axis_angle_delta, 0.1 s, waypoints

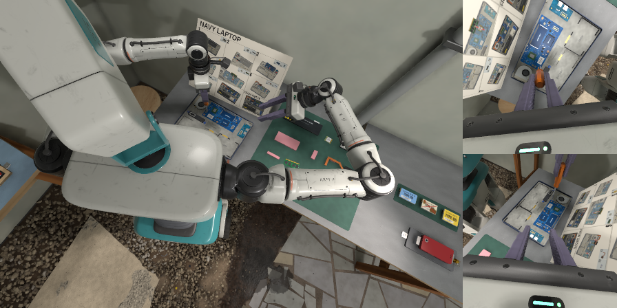R 377 -281 175, 0 71 -71, 100 0 0, 44. L 423 -47 171, 0 0 -100, -98 -21 0, 20. Base. Camera -73 -191 940, 33 1 -95, 12 -99 3

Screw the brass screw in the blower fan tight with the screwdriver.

right position: 0.0 0.0 0.0; rotation: -0.37 0.76 -0.54 0.3
left position: -1.5 -2.6 0.1; rotation: 0.00 0.00 1.00 49.0; gripper: 1.0
base: 0.0 0.0 0.0
